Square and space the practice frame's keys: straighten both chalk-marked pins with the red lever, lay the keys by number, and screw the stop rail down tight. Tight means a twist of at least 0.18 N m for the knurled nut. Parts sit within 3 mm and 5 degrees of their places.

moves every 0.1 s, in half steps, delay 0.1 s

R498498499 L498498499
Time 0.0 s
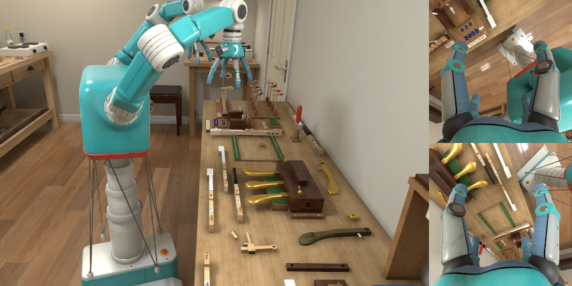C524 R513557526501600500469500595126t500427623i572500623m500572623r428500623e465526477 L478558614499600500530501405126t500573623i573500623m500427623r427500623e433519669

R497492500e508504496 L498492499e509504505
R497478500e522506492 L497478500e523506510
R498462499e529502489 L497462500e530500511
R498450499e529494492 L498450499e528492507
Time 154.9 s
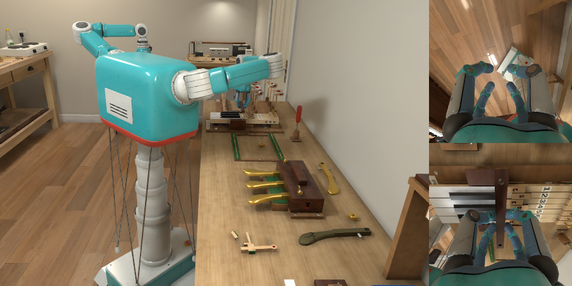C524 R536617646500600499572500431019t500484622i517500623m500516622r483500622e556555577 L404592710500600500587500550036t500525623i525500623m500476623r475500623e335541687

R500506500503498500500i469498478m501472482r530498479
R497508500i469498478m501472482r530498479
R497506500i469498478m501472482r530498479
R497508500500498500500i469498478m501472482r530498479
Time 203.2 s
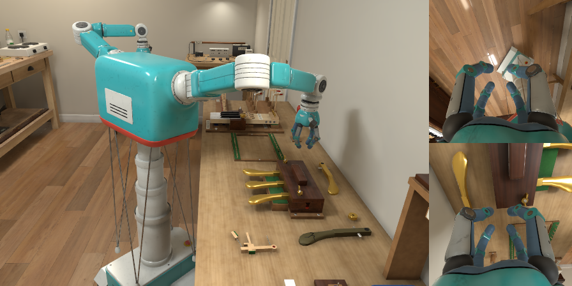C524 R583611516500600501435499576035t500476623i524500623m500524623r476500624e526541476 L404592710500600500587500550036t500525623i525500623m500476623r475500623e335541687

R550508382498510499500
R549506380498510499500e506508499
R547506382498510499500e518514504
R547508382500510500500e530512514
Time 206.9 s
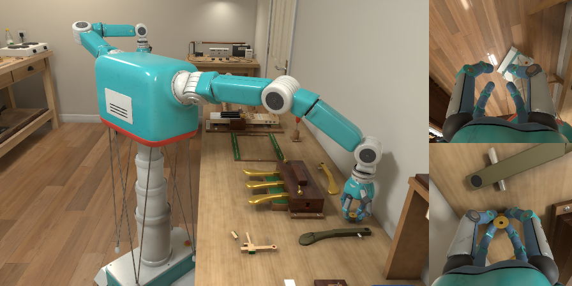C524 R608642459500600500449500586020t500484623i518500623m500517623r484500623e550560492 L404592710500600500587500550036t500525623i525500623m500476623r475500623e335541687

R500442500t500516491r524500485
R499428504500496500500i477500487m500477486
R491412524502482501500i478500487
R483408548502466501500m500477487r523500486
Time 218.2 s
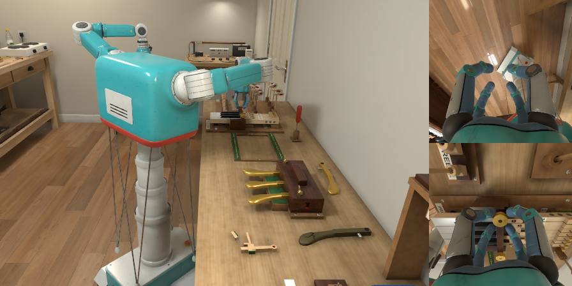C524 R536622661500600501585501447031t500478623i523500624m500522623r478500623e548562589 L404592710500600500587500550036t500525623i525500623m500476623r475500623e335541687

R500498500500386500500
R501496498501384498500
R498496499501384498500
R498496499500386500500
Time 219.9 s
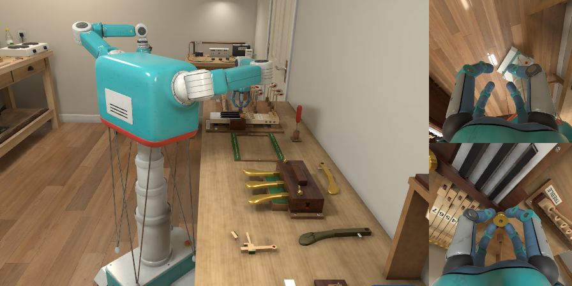C524 R536621661500600501505499600024t500481624i519500624m500519624r482500624e549564589 L404592710500600500587500550036t500525623i525500623m500476623r475500623e335541687

R500498497500568500500t500506499i499500499r501500499
R498498499500598500500t500506497i489500495m500490495r510500495e499494502
R498498499499610502500t500511494i480500490m500480490r518500490
R500498500499612502500t500515491i474500485m500474485r524500486
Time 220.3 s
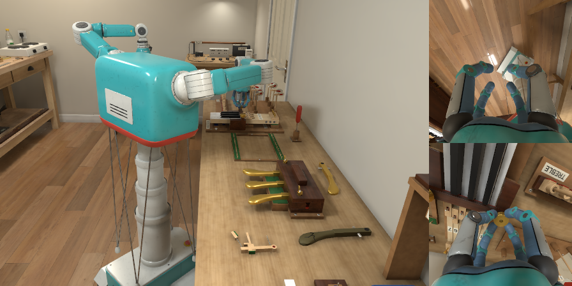C524 R536621661500600501549499587021t500484624i518500624m500519624r483500624e549564589 L404592710500600500587500550036t500525623i525500623m500476623r475500623e335541687

R501498498500614500500
R501496498500614500500m500477487
R501496498500614500500
R501496498500614500500
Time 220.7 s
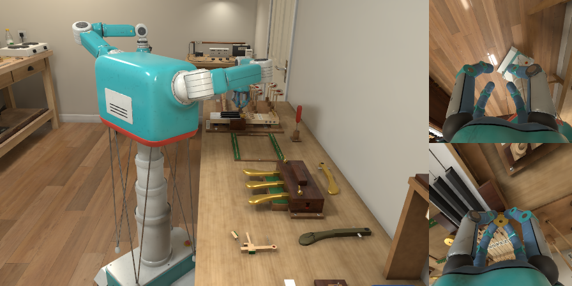C524 R535621661499600501598500519019t500484623i517500623m500517623r484500623e548563589 L404592710500600500587500550036t500525623i525500623m500476623r475500623e335541687

R501496498500614500500
R501496498498614499500
R501496498498614499500e498488499
R501496496500612500500
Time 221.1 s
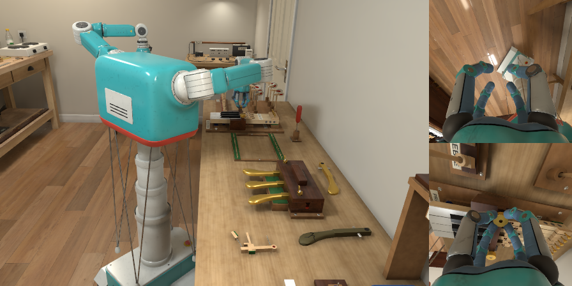C524 R535621661500600501571500430019t500484623i517500623m500517623r484500623e548561590 L404592710500600500587500550036t500525623i525500623m500476623r475500623e335541687

R501496496500612500500
R501496496500614500500
R501496496500614500500
R501496496499614502500
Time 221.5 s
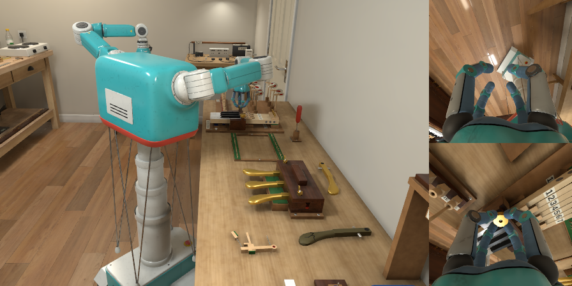C524 R535621662500600501504501400019t500484623i517500623m500517623r484500623e548560590 L404592711500600500587500550036t500525623i525500623m500476623r475500623e335541687

R501496496499614502500
R501496496500614500500t500515491i476501486r523501486
R501496496500614500500
R500496497497612500500
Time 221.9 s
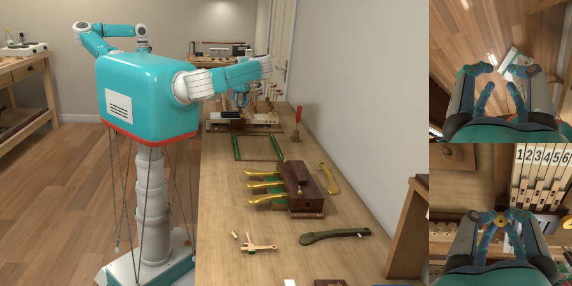C524 R536621662500600501427501432019t500484623i516500623m500517623r484500623e548559590 L404592711500600500587500550036t500525623i525500623m500476623r475500623e335541687

R500496497497612500500
R498496496500614500500
R498496496500614500500
R500496497500614500500
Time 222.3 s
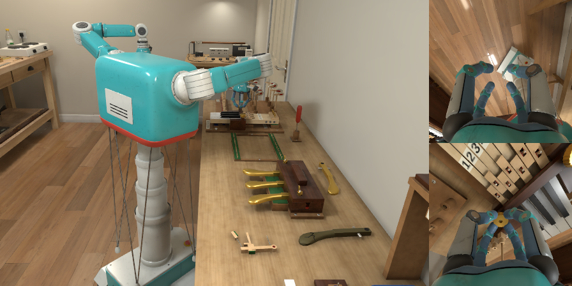C524 R536622661500600501401500511019t500484623i516500623m500517623r484500623e547558590 L404592711500600500587500550036t500525623i525500623m500476623r475500623e335541687

R500496497500614500500
R500496497500606500500
R500496497500564500500i477501486r523501486
R500496497500522500500t500514492i477501486r523501486
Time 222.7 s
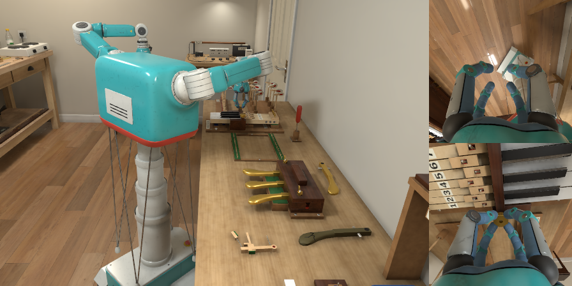C524 R536622661500600501442499581019t500484622i516500623m500517623r484500623e547556590 L404592711500600500587500550036t500525623i525500623m500476623r475500623e335541687

Ri477501486r523501486
Ri477501486r523501486
Rt500511495i482501491m500482491r518501491
R500496497500492500500t500504498i493500497m500494497r506500497
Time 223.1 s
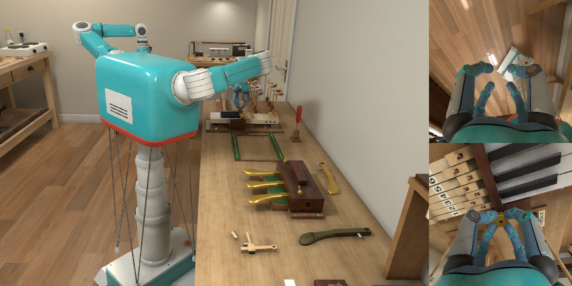C524 R536622661500600501450499587019t500484622i517500623m500517623r484500623e547556590 L404592711500600500587500550036t500525623i525500623m500476623r475500623e335541687

R500496497500478500500t500499500i501500500m500501500r499500500
R500496497500440500500t500498500i502500500m500502500r498500500
R498498499500404500500t500497500i503500500m500502500r497500500
R498498499501388498500t500496500i503500500m500503500r497500500
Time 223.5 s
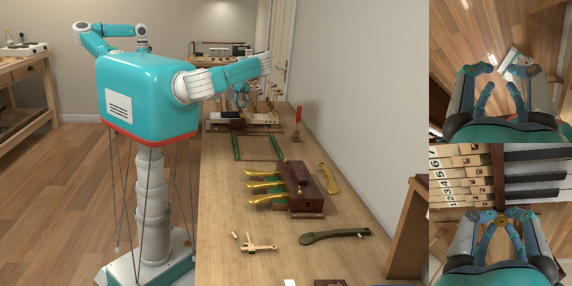C524 R536621661500600501425499566024t500482623i519500624m500520624r481500624e547556590 L404592710500600500587500550036t500525623i525500623m500476623r475500623e335541687

R498498499501384498500
R498496499500384500500i503500500r498500500
R498498499500384500500t500499500m500500499
R498498499501384498500t500499500i501500499
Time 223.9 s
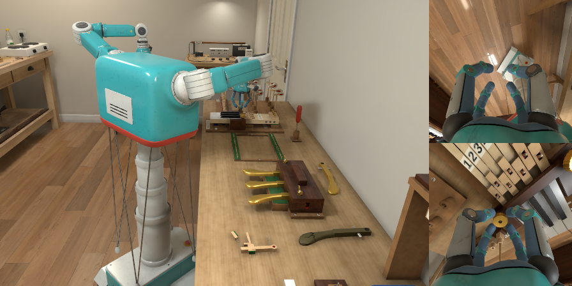C524 R536621661500600501401500485030t500479623i522500624m500523624r478500624e548558590 L404592710500600500587500550036t500525623i525500623m500476623r475500623e335541687

R498496499501384498500
R498496499500386500500
R497498500500386500500t500499500e498500503
R498498499501384498500
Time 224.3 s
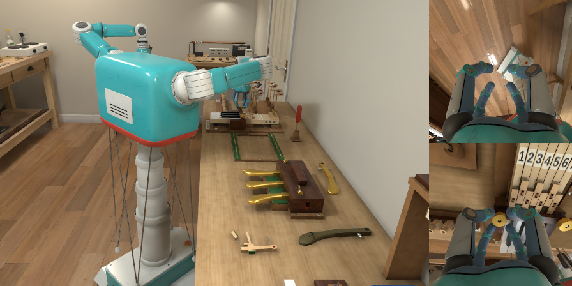C524 R536622661500600500458500409030t500478623i522500623m500522623r478500624e548560590 L404592710500600500587500550036t500525623i525500623m500476623r475500623e335541687

R500496500501384498500
R500498500500384500500
R498498499500384500500
R500498497500384500500
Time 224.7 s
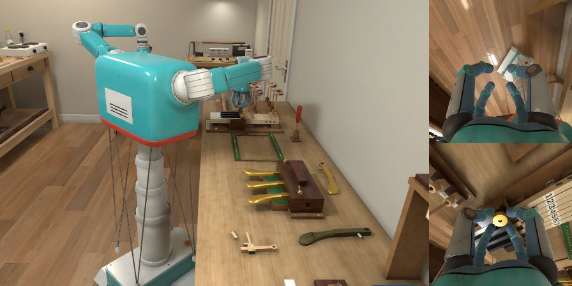C524 R536622661500600501533501406031t500477623i522500623m500522623r478500624e548561590 L404592710500600500587500550036t500525623i525500623m500476623r475500623e335541687

R500496497500386500500
R498496499500386500500
R498498499500384500500
R500498500501384498500
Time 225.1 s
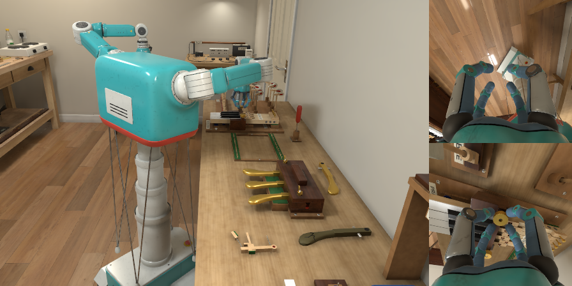C524 R536621661500600500594500465031t500477623i522500623m500522623r478500624e548562590 L404592710500600500587500550036t500525623i525500623m500476623r475500623e335541687

R500496500503384500500
R498496499500384500500
R498498499500386500500
R498498499500386500500
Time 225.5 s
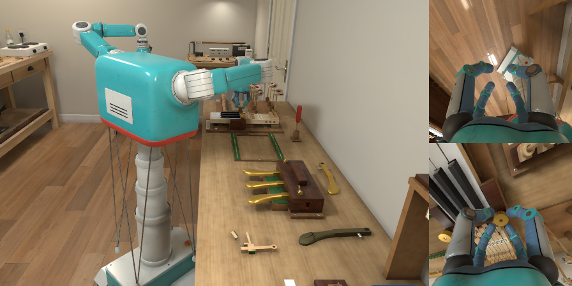C524 R536621661500600501587500550031t500477623i522500623m500522623r478500624e548563589 L404592710500600500587500550036t500525623i525500623m500476623r475500623e335541687

R498496499500384500500
R498496499501384498500
R500498500501392498500
R500498500500434500500
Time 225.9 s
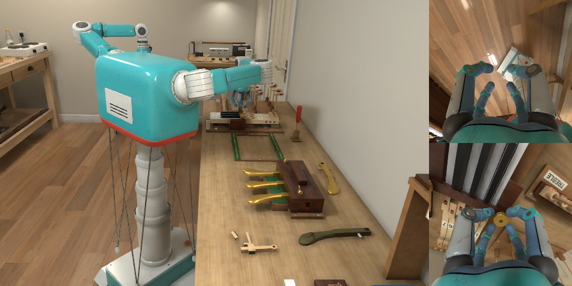C524 R536621661500600501508499600031t500477623i522500623m500522623r478500624e549564589 L404592710500600500587500550036t500525623i525500623m500476623r475500623e335541687

R498498499500476500500
R498498499500496500500
hold
Rt500503500i497500500m500497500r505500499
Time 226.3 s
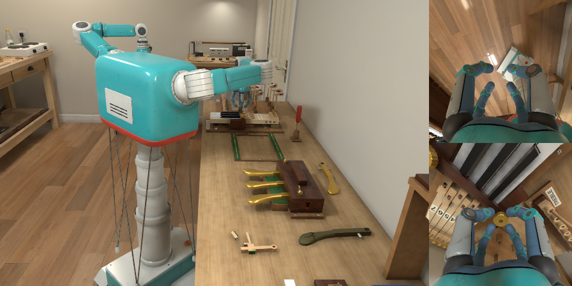C524 R536621661500600501498499600031t500477623i522500623m500522623r478500624e548564589 L404592710500600500587500550036t500525623i525500623m500476623r475500623e335541687

R498496499500504500500t500504500i496500500m500496500r506500499
R498496499500510500500t500504500i496500500m500496500
R498496499500522500500t500504500i496500500m500496500r505500500
R498498499500536500500t500504500i495500500m500501500r499500500
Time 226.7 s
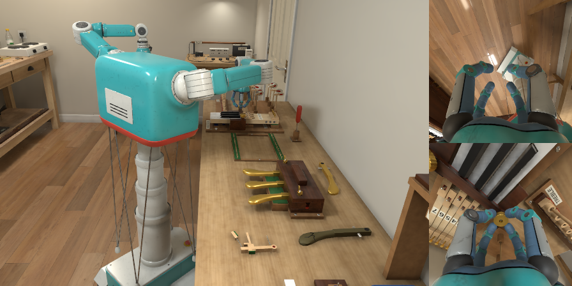C524 R536621661500600501504499600024t500481623i519500623m500519623r482500623e548564589 L404592710500600500587500550036t500525623i525500623m500476623r475500623e335541687

R498498499500568500500t500501500i499500499m500499499r502500499
R498498499500598500500t500505497i491500495m500490495r511500495
R501498498500610500500t500510495i484500492m500482492r518500491
R501498498500612500500t500510495i484500492
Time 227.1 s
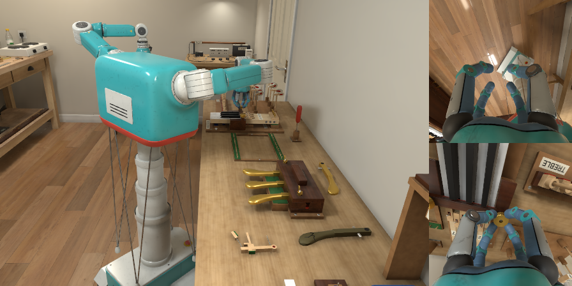C524 R536622661500600501566499575021t500483622i518500623m500518622r484500623e548564589 L404592710500600500587500550036t500525623i525500623m500476623r475500623e335541687

R500496500500614500500
R500496500500614500500m500485493
R501496498500614500500
R501496498500614500500t500510495i483500492m500484492r516500492
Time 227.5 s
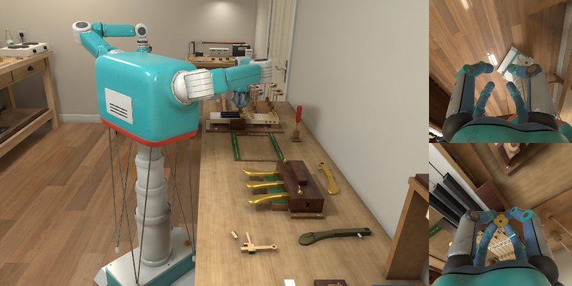C524 R535622661500600501600500498020t500483623i518500623m500517622r484500623e548563590 L404592710500600500587500550036t500525623i525500623m500476623r475500623e335541687

R501496498500614500500t500512494i481500490m500482491r518500490e499486502
R501496498500614500500t500514492i479500488m500480489r521500488
R501496498500614500500i479500488m500479488
R500496497500614500500r522500487
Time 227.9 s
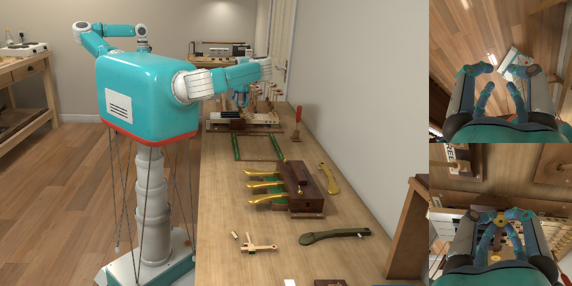C524 R535622661500600501572501430020t500484622i517500622m500517622r484500623e548561590 L404592710500600500587500550036t500525623i525500623m500476623r475500623e335541687

R501496496500614500500
R501496496500612500500
R501496496500612500500
R501496496500614500500
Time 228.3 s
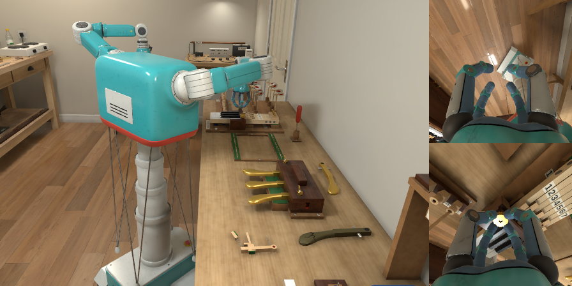C524 R535622661500600501483501401020t500483622i517500622m500517622r484500623e548560590 L404592711500600500587500550036t500525623i525500623m500476623r475500623e335541687

R501496496499614502500
R501496496499614502500
R501496496500614500500
R501496496498614499500
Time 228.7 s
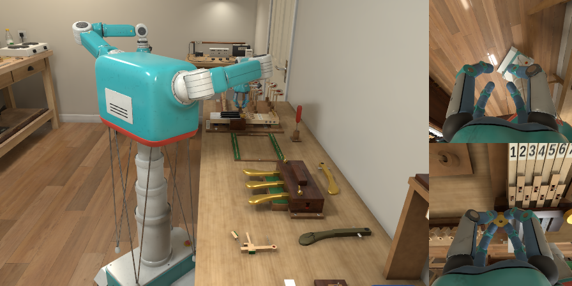C524 R536622662500600501420500440020t500484622i517500622m500517622r484500623e548559590 L404592711500600500587500550036t500525623i525500623m500476623r475500623e335541687

R500496497497614500500
R500496497500614500500
R500496497500614500500
R500496497500614500500t500509495i486500493m500486493r516500492
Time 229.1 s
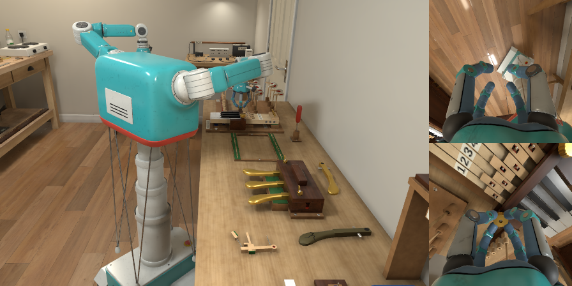C524 R536622661500600501402500522020t500484622i517500622m500517622r484500623e547558590 L404592710500600500587500550036t500525623i525500623m500476623r475500623e335541687

R500496497500614500500t500511495i484500492m500484492r518500491
R500496497500606500500t500509495i486500493m500486493r516500492
R500496497499564502500t500510495i484500492m500484492r517500491
R500496497500522500500t500512494i482500491m500482491r519500490
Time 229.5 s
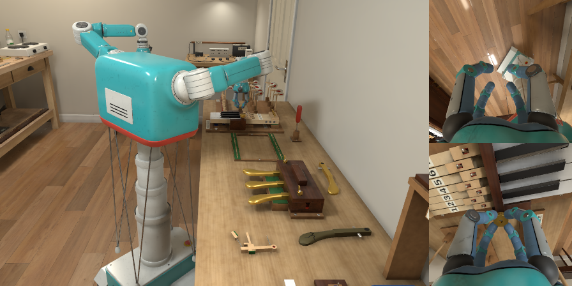C524 R536622661500600501447499585020t500484622i517500622m500517622r484500623e547556590 L404592710500600500587500550036t500525623i525500623m500476623r475500623e335541687

R500496497500504500500t500510495i484500492m500484492r517500491
Rt500511494i482500491m500482491r519500490
R500496497500498500500t500509495i485500493m500485493r516500492
R500496497500492500500t500503499i495500498m500495498r506500498
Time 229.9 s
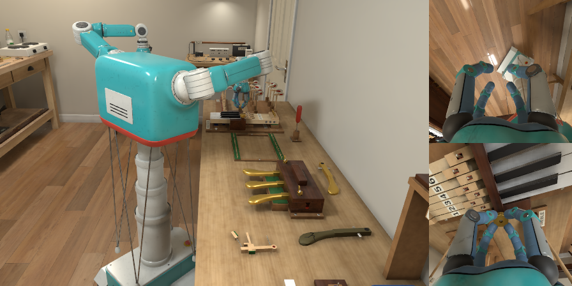C524 R536622661500600501450499587020t500484622i517500622m500517623r484500623e547556590 L404592711500600500587500550036t500525623i525500623m500476623r475500623e335541687

R500496497500478500500t500499500i501500500m500501500r499500500
R500496497500442500500t500498500i502500500m500502500r498500500
R498498499500404500500t500497500i503500500m500502500r497500500
R498498499501388498500
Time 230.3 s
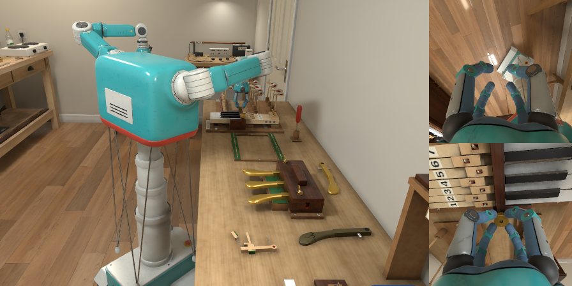C524 R536622661500600501425499567025t500482622i519500623m500521623r481500623e547556590 L404592710500600500587500550036t500525623i525500623m500476623r475500623e335541687

R497498498501384498500i501500500
R498496499500384500500
R497498500500384500500
R497498500500384500500
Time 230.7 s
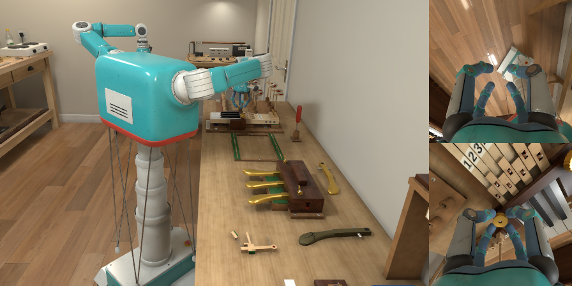C524 R536622661500600501403500474027t500480622i521500623m500521623r479500623e548559590 L404592710500600500587500550036t500525623i525500623m500476623r475500623e335541687

R498496499500386500500r499500500
R500496497501386498500t500499500i501500500m500501500
R498498499501384498500t500498500r498500500
R500498500500384500500
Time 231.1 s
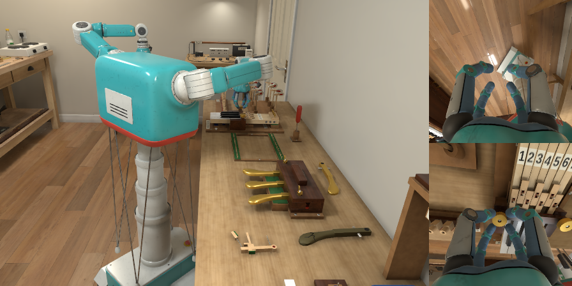C524 R536622661500600501448501415028t500479622i521500623m500521623r479500623e548560590 L404592710500600500587500550036t500525623i525500623m500476623r475500623e335541687

R500498500500384500500t500499501i501500500
R498496499500384500500
R498496499500384500500
R498498499502386501500
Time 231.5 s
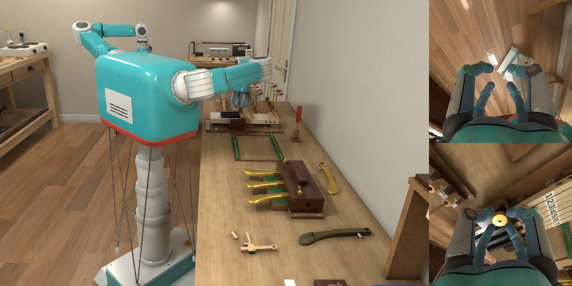C524 R536622661500600500533500406030t500478623i522500623m500522623r477500623e548561590 L404592710500600500587500550036t500525623i525500623m500476623r475500623e335541687

R498498499502386501500
R500498497501384498500
R498496499501384498500
R498496499500384500500t500499500
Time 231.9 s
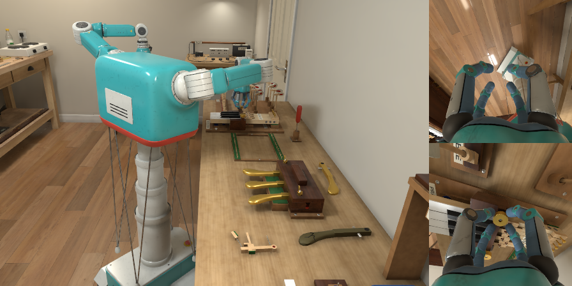C524 R536622661500600501597500475030t500478623i522500623m500522623r477500623e548563589 L404592710500600500587500550036t500525623i525500623m500476623r475500623e335541687

R500498500500384500500
R500498500500384500500
R498496499501386498500
R498496499501386498500
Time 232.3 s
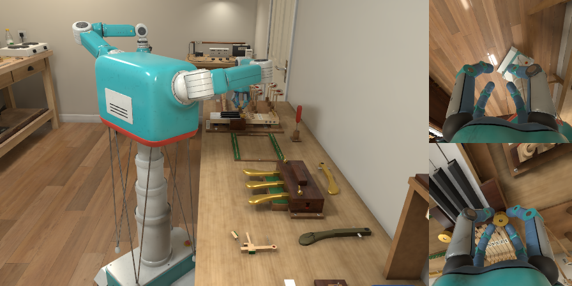C524 R536622661500600501587500550031t500477623i522500623m500522623r477500623e548564590 L404592710500600500587500550036t500525623i525500623m500476623r475500623e335541687

R498498499500384500500
R498498499500384500500
R498498499500392500500
R498498499500434500500
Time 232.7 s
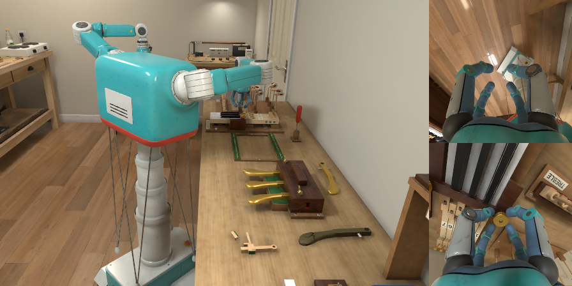C524 R536622661500600501518499598031t500477623i522500623m500522623r477500623e549564589 L404592710500600500587500550036t500525623i525500623m500476623r475500623e335541687

R498498499500476500500
hold
hold
R500496500500506500500t500505500i496500500m500496500r505500500
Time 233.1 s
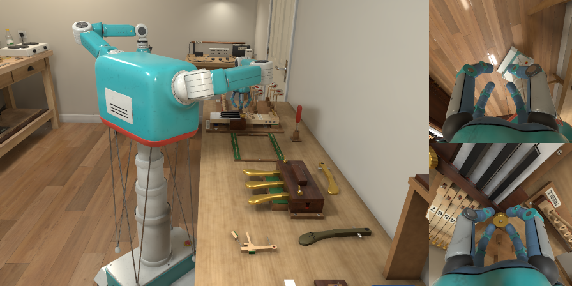C524 R536622661500600501498499600031t500477623i522500623m500522623r477500623e548565589 L404592710500600500587500550036t500525623i525500623m500476623r475500623e335541687

R500496500500510500500t500506500m500495500r506500500
R498496499500520500500t500506500i496500500m500495500r506500500
R498498499500536500500t500506500i495500500m500495500r506500500
R500498497500568500500t500501499i495500500m500499499r501500499
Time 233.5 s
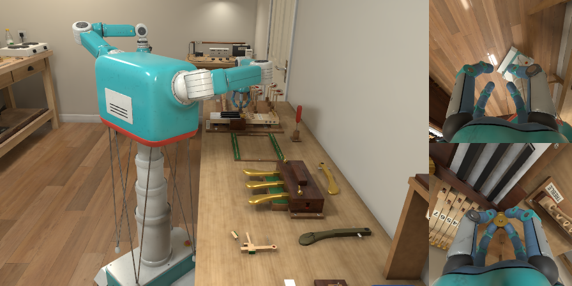C524 R536622661500600501510499599023t500482624i519500623m500519624r482500624e548564589 L404592710500600500587500550036t500525623i525500623m500476623r475500623e335541687

R498498499500598500500t500504498i496500498m500494497r506500497
R498498499500612500500t500510495i488500494m500485493r515500493
R501498498500614500500t500513494i484500491m500481491r518500491
R501496498500614500500m500482491e500492500
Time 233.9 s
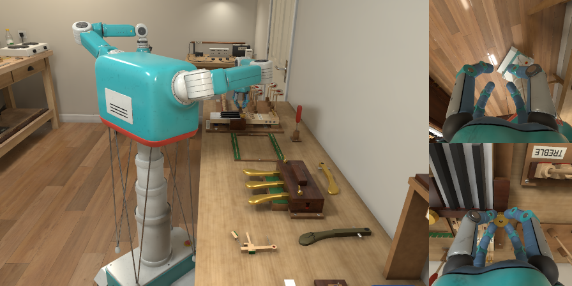C524 R535622661500600501574500567020t500484623i518500623m500518623r484500623e548564589 L404592710500600500587500550036t500525623i525500623m500476623r475500623e335541687

R501496498500614500500
R501496498500614500500t500513493i482500490m500481490r519500490
R501496498500614500500t500515492i480500489m500479489r521500488
R501496498500614500500t500516491i478500488m500477487r523500487
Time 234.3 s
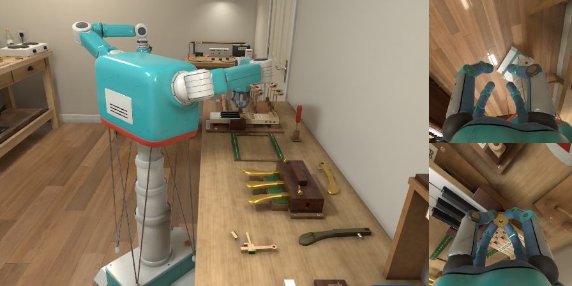C524 R535622661500600501599500487019t500484623i517500623m500517623r484500623e548563590 L404592710500600500587500550036t500525623i525500623m500476623r475500623e335541687

R501496498500614500500
R501496498500614500500
R502496497500614500500
R501496496500612500500
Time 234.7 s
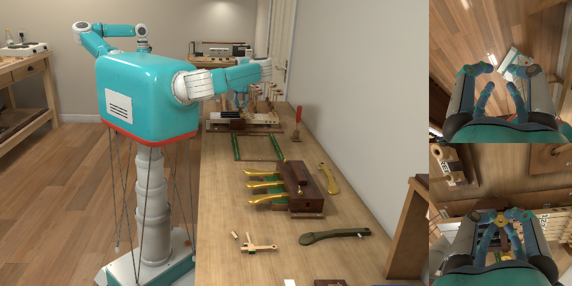C524 R535622661500600501555501416019t500484623i517500623m500517623r484500623e548562590 L404592711500600500587500550036t500525623i525500623m500476623r475500623e335541687

R501496496500612500500
R501496496500614500500e499488504
R501496496499614502500
R501496496499614502500
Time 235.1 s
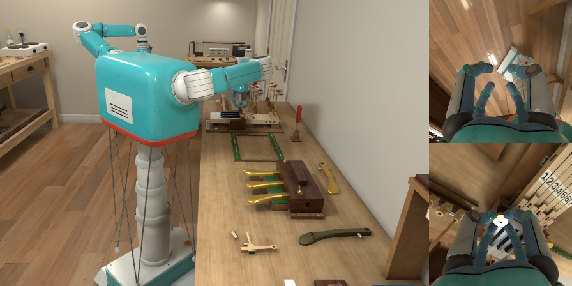C524 R535622662500600501472501404019t500484623i517500623m500517623r484500623e548561590 L404592711500600500587500550036t500525623i525500623m500476623r475500623e335541687

R501496496498614499500
R501496496498614499500
R501496496500614500500
R501496496500614500500
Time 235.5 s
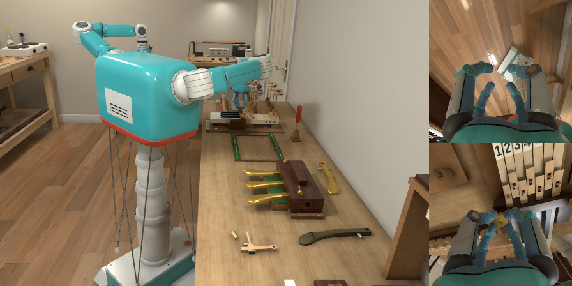C524 R536622662500600501409500459019t500484623i517500622m500517623r484500623e548559590 L404592711500600500587500550036t500525623i525500623m500476623r475500623e335541687

R498496496499614502500
R498496496499614502500
R500496497500614500500
R500496497500612500500
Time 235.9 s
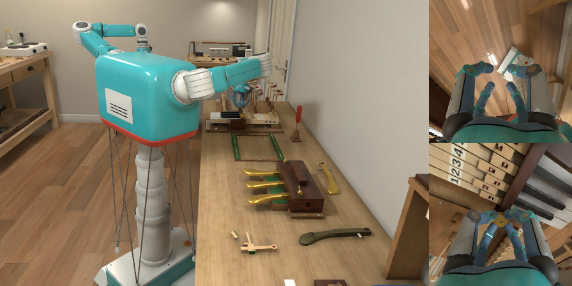C524 R536622661500600501409499542019t500484623i517500623m500517623r484500623e547558590 L404592711500600500587500550036t500525623i525500623m500476623r475500623e335541687

R500496497499604502500
R500496497499566502500
R500496497500524500500
hold
